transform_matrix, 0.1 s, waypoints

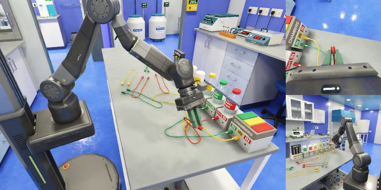R 527 -463 103, 5 -55 -83, -99 -10 1, 13. Base. Camera 125 -812 547, 37 77 -53, 90 -44 -2
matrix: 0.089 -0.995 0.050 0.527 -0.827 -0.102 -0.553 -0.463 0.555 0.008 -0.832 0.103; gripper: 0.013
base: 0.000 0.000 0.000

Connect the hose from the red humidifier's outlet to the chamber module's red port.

matrix: 0.336 -0.915 0.225 0.548 -0.760 -0.404 -0.509 -0.491 0.557 0.000 -0.831 0.103; gripper: 0.000
